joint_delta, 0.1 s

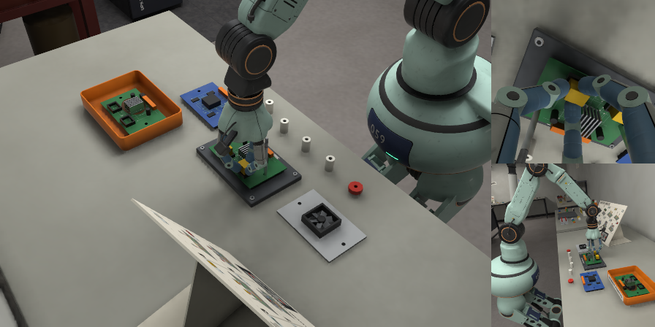R joints -3 19 113 -1 38 87, 423 22 47, 1 0 -100, 11 -99 0, 13, tips 0 -13 146, 13 7 147, -14 7 146. Torso joints 212. Base. Camera 751 629 732, -34 -63 -70, -88 48 0

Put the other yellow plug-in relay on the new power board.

R500500500500501500488t500505498i487497494m511497495
